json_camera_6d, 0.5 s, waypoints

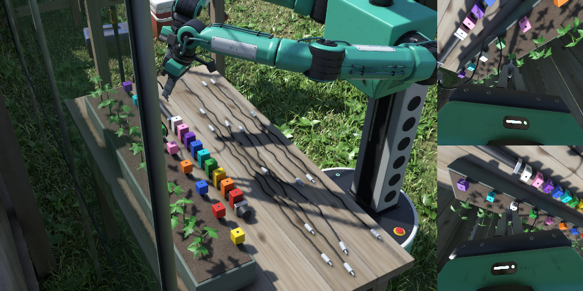R -171 -274 1760, -35 87 34, 86 44 -25, 11. L -157 -164 1573, -40 72 56, -33 46 -82, 11. Base. Camera 1123, -1 -79 -61
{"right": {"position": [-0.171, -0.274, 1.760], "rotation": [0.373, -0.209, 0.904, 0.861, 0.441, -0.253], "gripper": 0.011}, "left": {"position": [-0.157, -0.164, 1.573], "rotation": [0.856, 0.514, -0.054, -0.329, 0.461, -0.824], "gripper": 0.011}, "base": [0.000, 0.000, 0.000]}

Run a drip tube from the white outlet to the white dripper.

{"right": {"position": [-0.132, -0.182, 1.811], "rotation": [0.497, 0.187, 0.848, 0.728, 0.443, -0.524], "gripper": 0.000}, "left": {"position": [-0.226, -0.185, 1.696], "rotation": [0.742, 0.595, 0.308, -0.143, 0.590, -0.794], "gripper": 0.000}, "base": [0.000, 0.000, 0.000]}
